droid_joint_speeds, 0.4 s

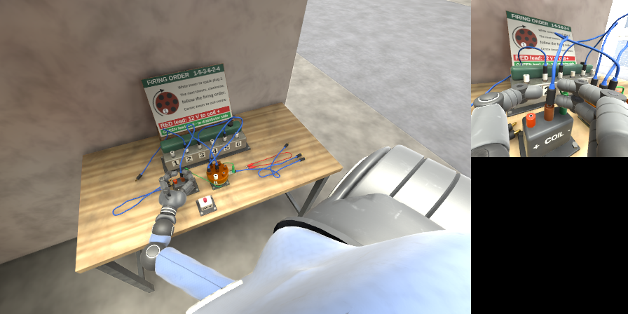R joints -4 -6 -28 97 70 5 82, 705 -201 130, 74 -68 -1, -68 -74 -1, 22, tips 0 -23 159, 15 22 160, -15 21 160. Torso joints 938. Base. Head -38 50. Camera 114 -50 899, 50 -40 -77, -62 -78 0

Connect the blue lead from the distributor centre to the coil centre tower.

[0.00, 0.00, 0.00, 0.00, 0.00, 0.00, 0.00, 0.93, 0.000, 0.012, 0.000, 0.000, -0.018, 0.000, 0.000, 0.001, 0.001, 0.000, 0.000, 0.000, 0.000, 0.00, 0.00]
